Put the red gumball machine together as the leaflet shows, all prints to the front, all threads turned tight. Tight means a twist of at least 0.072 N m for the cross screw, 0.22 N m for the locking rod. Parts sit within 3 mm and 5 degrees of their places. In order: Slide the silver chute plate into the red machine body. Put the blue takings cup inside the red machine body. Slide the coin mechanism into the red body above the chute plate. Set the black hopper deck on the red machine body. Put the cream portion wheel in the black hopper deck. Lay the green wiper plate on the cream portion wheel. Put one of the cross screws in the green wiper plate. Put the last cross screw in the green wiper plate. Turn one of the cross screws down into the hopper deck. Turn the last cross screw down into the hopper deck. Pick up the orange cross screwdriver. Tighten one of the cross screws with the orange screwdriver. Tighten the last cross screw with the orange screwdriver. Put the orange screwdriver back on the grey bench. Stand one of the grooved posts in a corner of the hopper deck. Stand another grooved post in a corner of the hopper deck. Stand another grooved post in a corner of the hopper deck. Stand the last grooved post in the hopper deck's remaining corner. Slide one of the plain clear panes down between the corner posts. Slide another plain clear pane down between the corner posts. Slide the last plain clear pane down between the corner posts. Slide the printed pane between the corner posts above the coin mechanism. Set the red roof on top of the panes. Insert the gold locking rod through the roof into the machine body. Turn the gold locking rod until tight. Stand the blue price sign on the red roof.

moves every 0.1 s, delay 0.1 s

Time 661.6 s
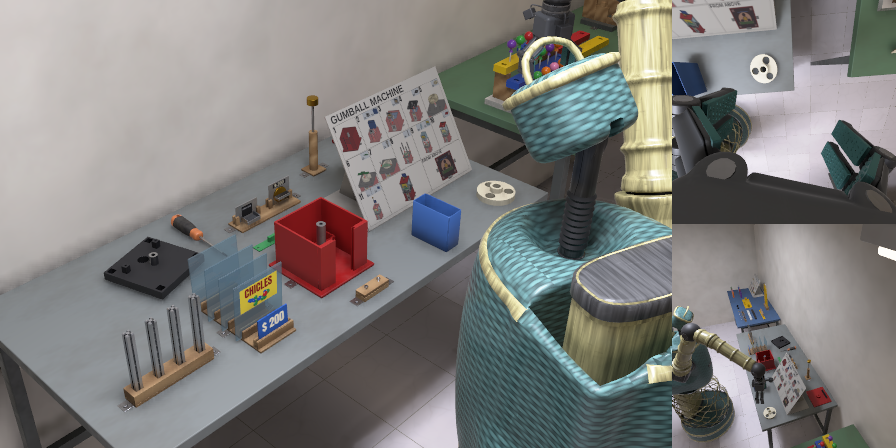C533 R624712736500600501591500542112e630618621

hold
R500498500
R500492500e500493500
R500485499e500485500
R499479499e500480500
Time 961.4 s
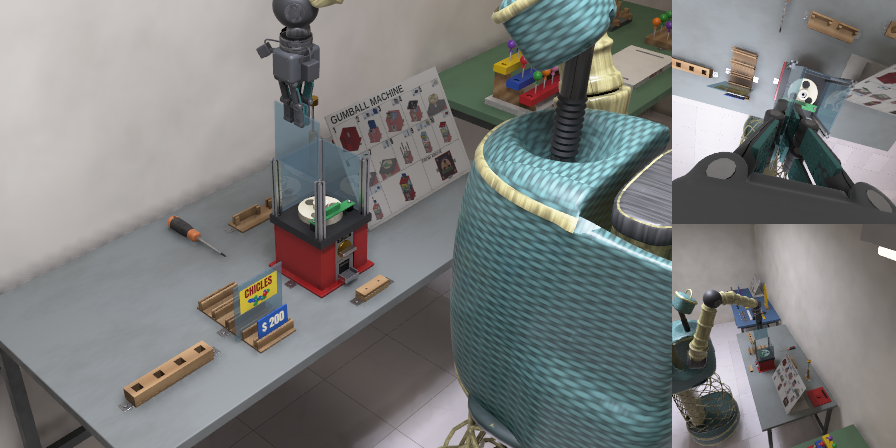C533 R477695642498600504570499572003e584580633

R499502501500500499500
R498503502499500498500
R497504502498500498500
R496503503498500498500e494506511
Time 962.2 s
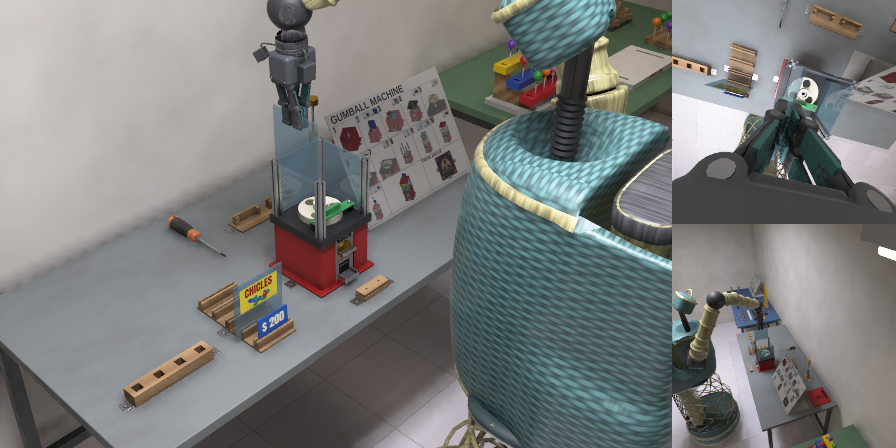C533 R476697643501600501570498572003e581582636

R500510500
R500521500
R500532500
R499538500
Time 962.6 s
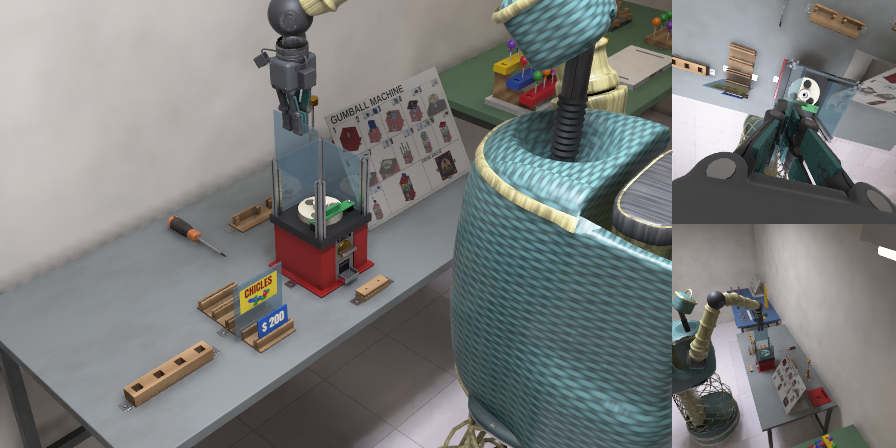C533 R476701643501600501570498572003e579583637

R500540500
R501540500e480511507
R500537500
R500533500
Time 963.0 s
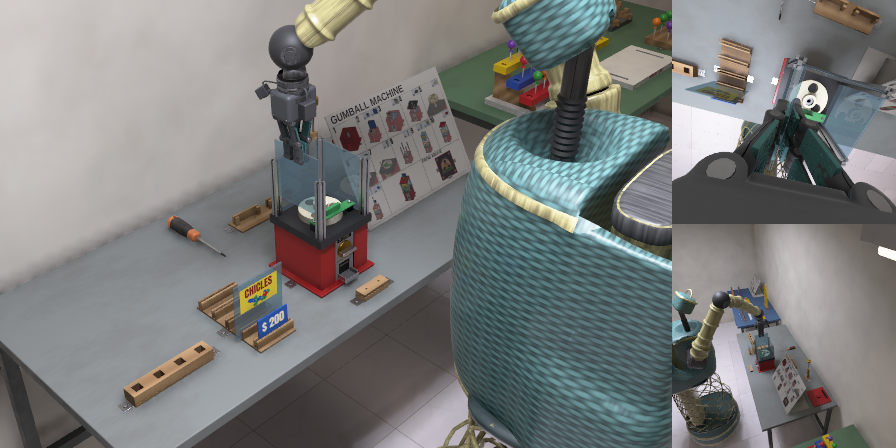C533 R476719643501600501569498572003e570587639

R500523500
R500513499
R500505499
hold
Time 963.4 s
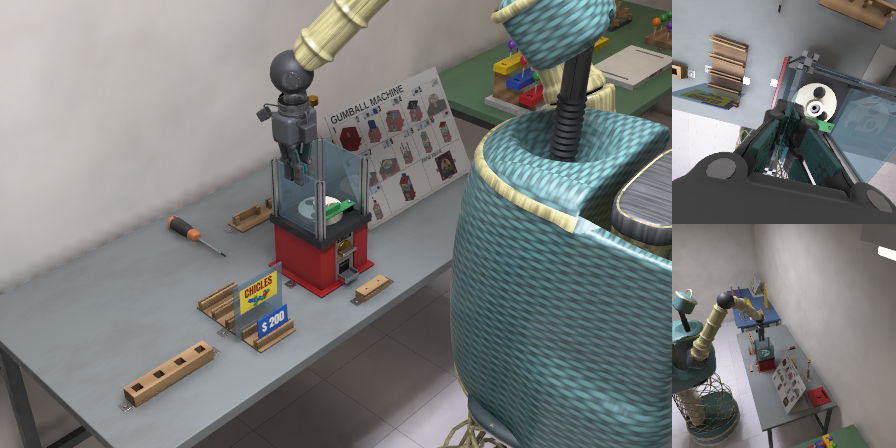C533 R476730643501600501570498572003e564590640

R500502500
hold
R500502500500500500518
R500501500
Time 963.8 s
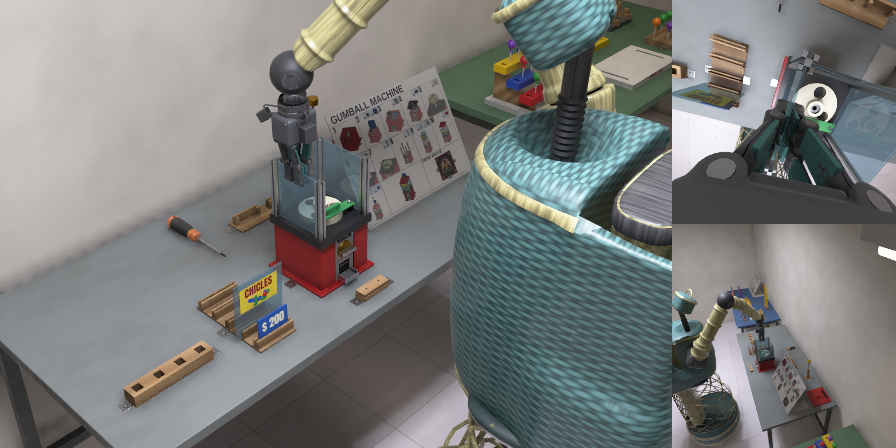C533 R476730643501600501570498572002e564590640

R500498500
R500486499
R500476498
R500473497
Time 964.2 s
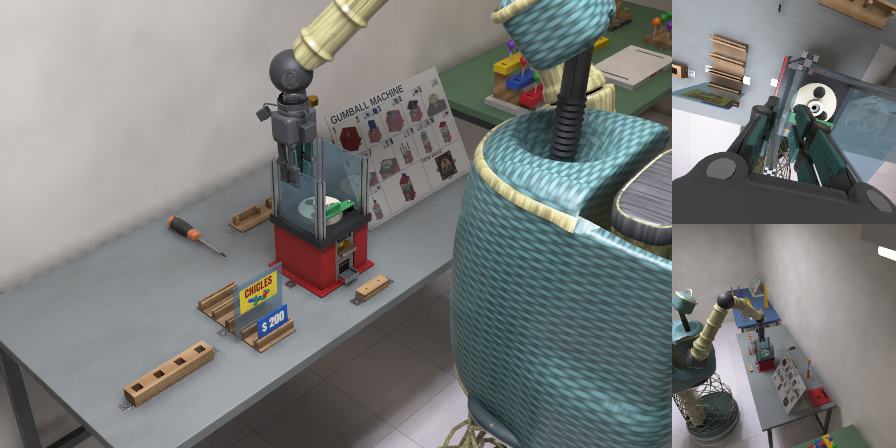C533 R476728643501600501570498572024e565590640

R498476495500499500526e513493498
R495484490500493500500e507498502
R492492483500485500500e500502505
R486499471500476500500
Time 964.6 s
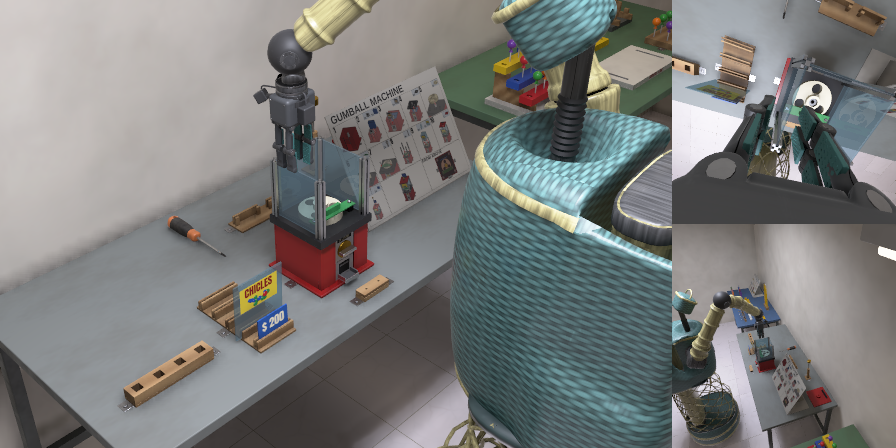C533 R475718641501600501566499575045e570587639

R482504461500468500500
R480513458499464500500
R481522461499462500500
R484534466499462500500e468526515
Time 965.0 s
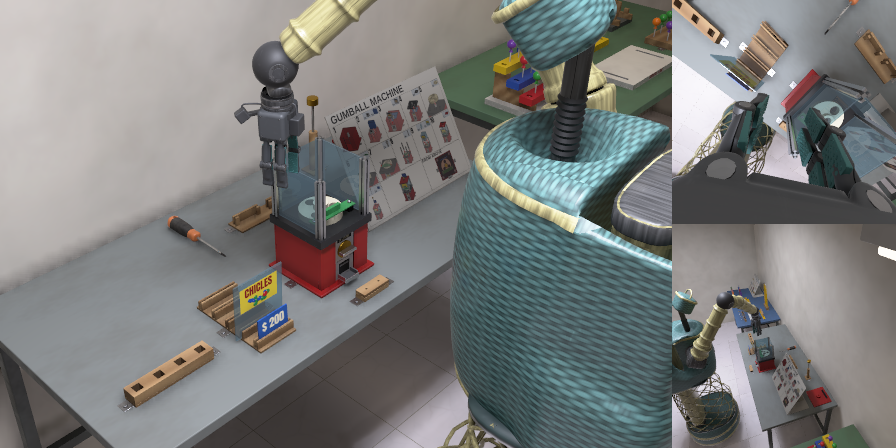C533 R468720625500600502527498596050e563591641

R486541468499462500500e465531516
R486544468499462500500e463533513
R486543469499463500500e463533509
R487540472499465501500e465532506
